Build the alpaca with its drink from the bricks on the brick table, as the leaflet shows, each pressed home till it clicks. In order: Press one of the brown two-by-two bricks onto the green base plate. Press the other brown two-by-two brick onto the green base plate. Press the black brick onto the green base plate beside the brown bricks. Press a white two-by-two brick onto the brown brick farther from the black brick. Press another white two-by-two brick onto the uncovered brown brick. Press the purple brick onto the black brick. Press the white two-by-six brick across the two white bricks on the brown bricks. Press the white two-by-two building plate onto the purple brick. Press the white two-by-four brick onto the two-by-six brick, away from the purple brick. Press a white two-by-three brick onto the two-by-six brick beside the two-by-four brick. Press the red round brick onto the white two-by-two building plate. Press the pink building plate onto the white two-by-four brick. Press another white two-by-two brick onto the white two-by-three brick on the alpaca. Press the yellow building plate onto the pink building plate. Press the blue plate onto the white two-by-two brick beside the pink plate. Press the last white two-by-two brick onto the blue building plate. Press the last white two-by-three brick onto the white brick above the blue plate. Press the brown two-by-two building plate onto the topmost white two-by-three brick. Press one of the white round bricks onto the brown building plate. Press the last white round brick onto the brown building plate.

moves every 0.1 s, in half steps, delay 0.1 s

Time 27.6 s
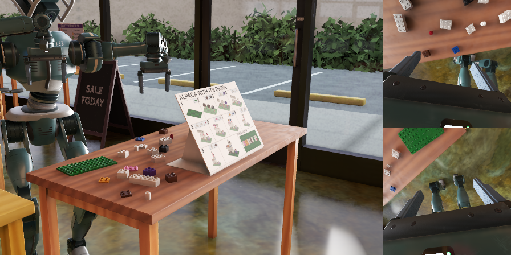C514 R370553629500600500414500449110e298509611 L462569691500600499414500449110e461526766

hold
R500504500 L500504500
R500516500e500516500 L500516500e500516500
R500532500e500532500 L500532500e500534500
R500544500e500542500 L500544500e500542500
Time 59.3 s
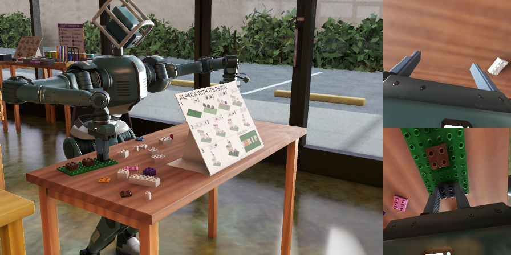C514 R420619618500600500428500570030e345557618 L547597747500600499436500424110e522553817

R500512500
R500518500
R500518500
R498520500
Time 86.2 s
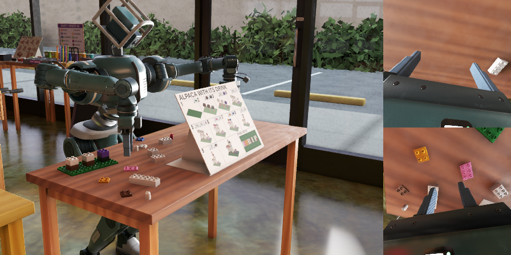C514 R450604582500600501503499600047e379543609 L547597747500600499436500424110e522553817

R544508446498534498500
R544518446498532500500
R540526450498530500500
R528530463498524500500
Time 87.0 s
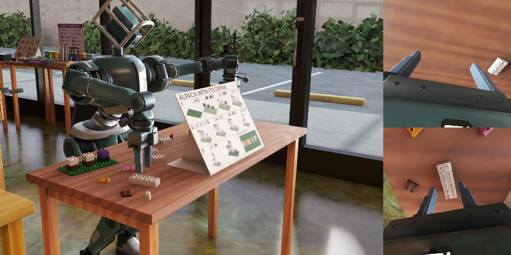C514 R463613566500600500538500592047e402549609 L547597747500600499436500424110e522553817

hold
R500500500
hold
R500502500
R502510502
R504518504
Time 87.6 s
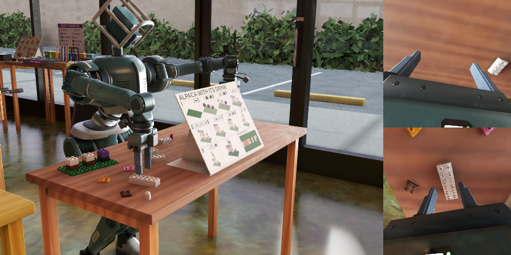C514 R463614566500600500538500592047e402549609 L547597747500600499436500424110e522553817

R504526504
R502532502
R502528500
R502522500
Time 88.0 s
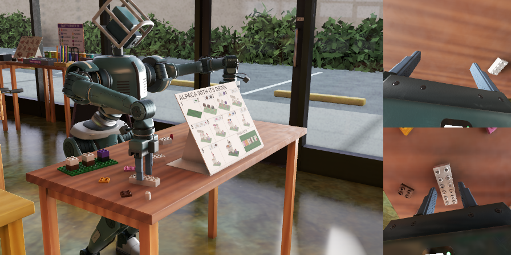C514 R464620567500600500538500592047e402551609 L547597747500600499436500424110e522553817

R500514500
R500506500
R500502500
R500502500500500500460
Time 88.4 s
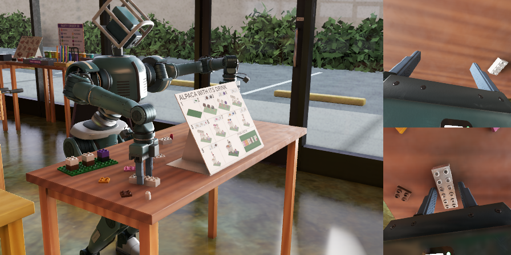C514 R464622567500600500538500592047e403553609 L547597747500600499436500424110e522553817

R500500500500500500460
R500500500500500500460
R500500500500500500466
R500500500
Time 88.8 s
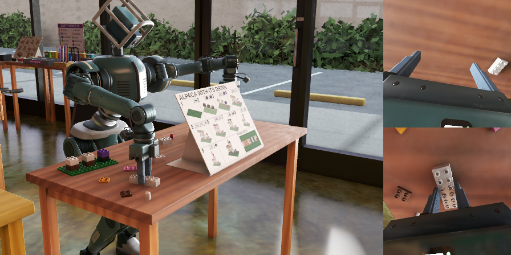C514 R464622567500600500538500592031e403553609 L547597747500600499436500424110e522553817

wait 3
R500488500
R496474502500496500500
R481458512500486500500e466468498
R461448522500476500500
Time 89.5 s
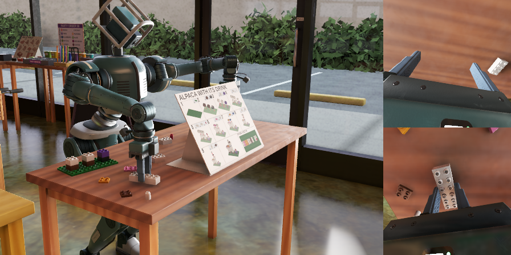C514 R464620567500600500537500593030e402552609 L547597747500600499436500424110e522553817

R446452530500470500500
R438464535502464500500
R438474537502462500500
R440480536502464500500
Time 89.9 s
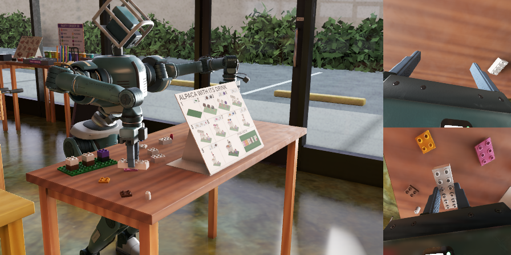C514 R453609573501600499515501599030e386545608 L547597747500600499436500424110e522553817

R440484534502464502500
R442486534502464502500
R442488534500462500500
R444488532500462500500
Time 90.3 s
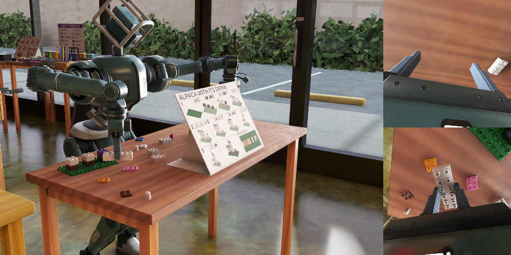C514 R439605581500600500487500599030e370546609 L547597747500600499436499424110e522553817

R442490534502464502500
R442490534502464502500
R440490534500464500500
R436492537500464500500
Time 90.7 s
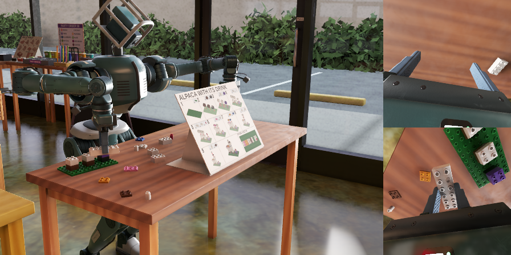C514 R426603588500600500460500591030e355550613 L547597747500600499436499424110e522553817

R431496541502462500500
R431500541502464500500
R438512535502472502500
R451524529500478502500
